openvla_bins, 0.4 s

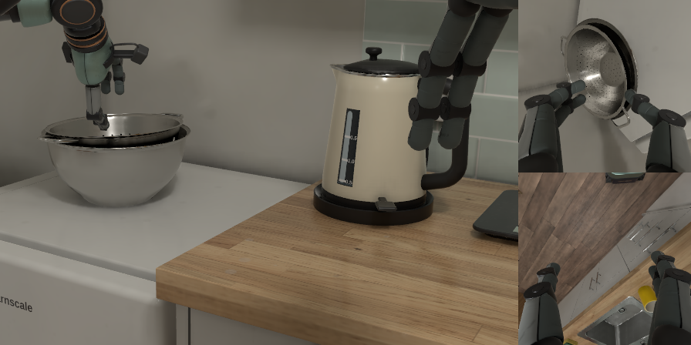R 141 -11 459, -2 96 27, -26 -26 93, 126, tips 0 -75 146, 12 74 147, -12 74 147. L -243 -111 1231, 3 56 83, -9 83 -56, 56, tips 0 38 145, 12 -35 146, -12 -35 146. Camera 1271, 2 -96 -27

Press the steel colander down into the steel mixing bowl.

128 128 129 128 128 128 255 128 128 128 128 128 128 128 128 128 141 119 138 113 128 127 112 128 128 128 128 128 128 128 128 128
